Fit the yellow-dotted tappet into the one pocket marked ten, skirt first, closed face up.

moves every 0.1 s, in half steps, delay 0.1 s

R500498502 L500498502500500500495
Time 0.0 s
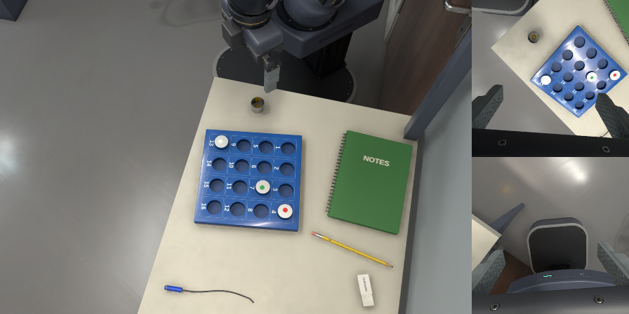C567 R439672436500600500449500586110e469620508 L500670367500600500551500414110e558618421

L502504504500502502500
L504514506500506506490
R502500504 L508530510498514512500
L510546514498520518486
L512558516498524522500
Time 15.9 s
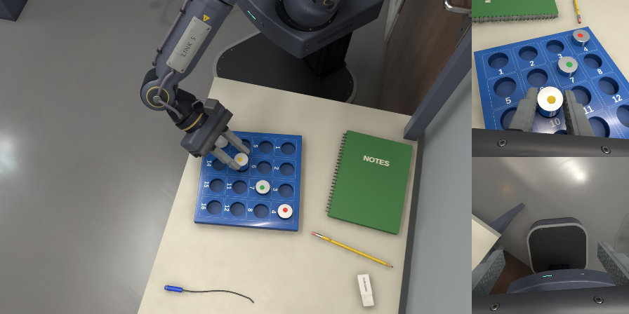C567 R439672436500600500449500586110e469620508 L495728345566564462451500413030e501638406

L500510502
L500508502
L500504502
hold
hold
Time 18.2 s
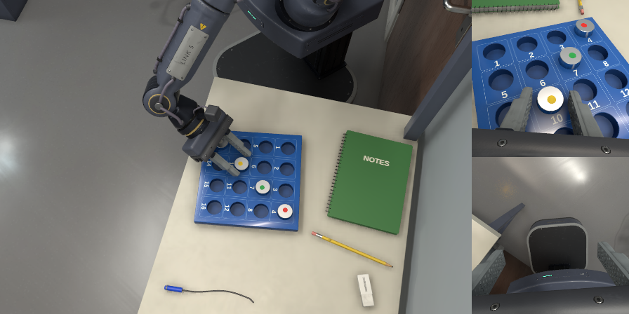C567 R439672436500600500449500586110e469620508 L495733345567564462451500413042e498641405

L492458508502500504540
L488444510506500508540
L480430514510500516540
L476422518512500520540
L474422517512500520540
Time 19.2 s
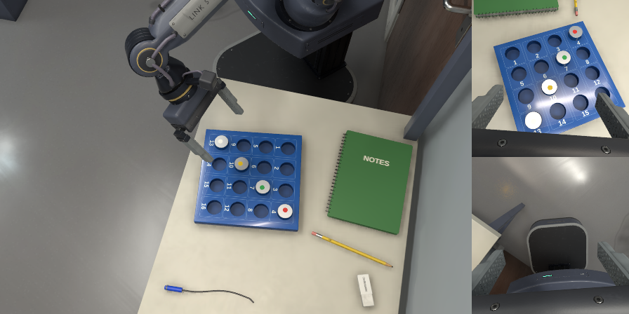C567 R439672436500600500449500586110e469620508 L486706350552580471451500413110e514628410

L500498502
hold
hold
hold
hold
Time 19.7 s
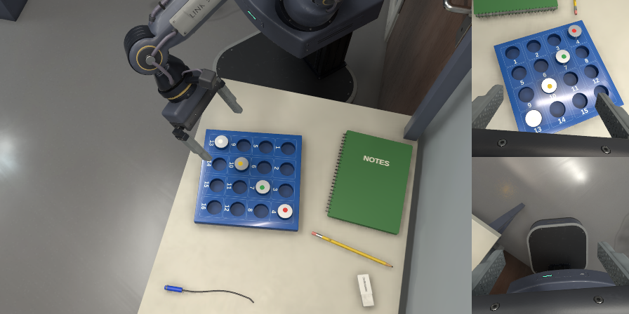C567 R439672436500600500449500586110e469620508 L486706350551581471450500413110e515627410

hold
hold
hold
hold
hold
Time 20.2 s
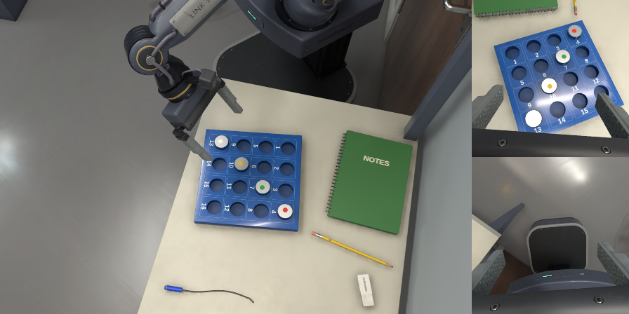C567 R439672436500600500449500586110e469620508 L486706350551581471450500413110e515627410

done
